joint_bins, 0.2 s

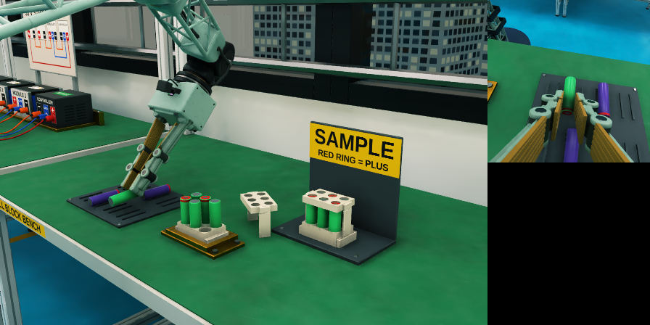R joints 58 76 43 21 98 27, 599 -683 860, -1 67 -74, 100 2 1, 20. Torso joints 153. Camera -346 -86 1231, 69 -67 -29, -70 -71 -2

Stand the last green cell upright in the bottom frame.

129 114 149 117 109 118 20 128
